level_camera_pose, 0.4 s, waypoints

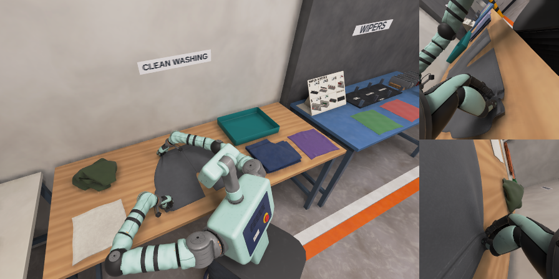R -350 1047 1062, -22 91 36, -87 -1 -50, 0, tips 15 39 101, 19 51 104, 4 50 103. L -248 1051 641, 0 100 0, -64 0 -76, 0, tips 14 -36 101, 18 -48 104, 4 -48 103. Base. Camera 1064, -1 65 76, 100 2 0
R412762515478591536413499450000t500500500i500500500m500500500 L438763410500600500436500424000t500500500i500500500m500500500 B500500500

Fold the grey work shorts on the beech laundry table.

R413762516478591536413499450000t504528482i498474488m500489496 L438763411t505469480i498525487m501512495
